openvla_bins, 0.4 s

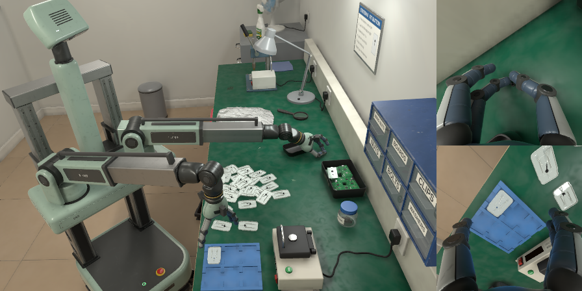R 0 288 1188, 8 84 54, 73 -42 53, 126, tips 0 -75 146, 12 74 147, -12 74 147. L 501 22 1676, 84 34 43, -18 91 -36, 9, tips 0 8 144, 12 -31 147, -12 -4 144. Camera 1738, -9 -84 -54

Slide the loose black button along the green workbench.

128 128 128 128 128 128 255 128 128 128 128 128 128 128 128 128 121 131 125 128 128 128 18 128 128 128 128 128 128 128 128 128
